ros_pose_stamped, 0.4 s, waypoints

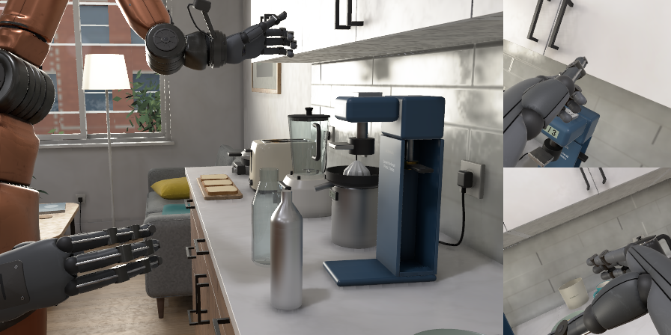R 512 -25 266, -5 99 -9, 94 8 32, 81, tips 13 -10 103, 18 89 104, 3 90 105, -11 90 102. L 417 466 478, 97 18 -19, 13 -95 -27, 0, tips 52 -82 66, 19 -68 88, 4 -72 94, -11 -69 91. Camera 884 -327 417, -56 81 -17, 82 57 -1
right_pose: {position: {x: 0.5119, y: -0.0255, z: 0.2662}, orientation: {x: -0.414, y: -0.612, z: -0.539, w: 0.405}}
right_gripper: {position: 0.0806}
right_thumb: {thumb_x: 0.0125, thumb_y: -0.0103, thumb_z: 0.1033}
right_index: {index_x: 0.0178, index_y: 0.0890, index_z: 0.1043}
right_middle: {middle_x: 0.0033, middle_y: 0.0896, middle_z: 0.1053}
right_ring: {ring_x: -0.0106, ring_y: 0.0899, ring_z: 0.1022}
left_pose: {position: {x: 0.4175, y: 0.4662, z: 0.4776}, orientation: {x: -0.769, y: 0.036, z: -0.620, w: 0.148}}
left_gripper: {position: 0.0000}
left_thumb: {thumb_x: 0.0523, thumb_y: -0.0819, thumb_z: 0.0664}
left_index: {index_x: 0.0194, index_y: -0.0677, index_z: 0.0884}
left_middle: {middle_x: 0.0040, middle_y: -0.0716, middle_z: 0.0942}
left_ring: {ring_x: -0.0111, ring_y: -0.0689, ring_z: 0.0908}

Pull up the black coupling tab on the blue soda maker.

right_pose: {position: {x: 0.5122, y: -0.0254, z: 0.2659}, orientation: {x: -0.413, y: -0.612, z: -0.539, w: 0.405}}
left_pose: {position: {x: 0.4298, y: 0.4691, z: 0.4768}, orientation: {x: -0.774, y: 0.063, z: -0.612, w: 0.150}}
left_thumb: {thumb_x: 0.0540, thumb_y: -0.0808, thumb_z: 0.0662}
left_index: {index_x: 0.0197, index_y: -0.0678, index_z: 0.0878}
left_middle: {middle_x: 0.0040, middle_y: -0.0704, middle_z: 0.0928}
left_ring: {ring_x: -0.0112, ring_y: -0.0658, ring_z: 0.0891}
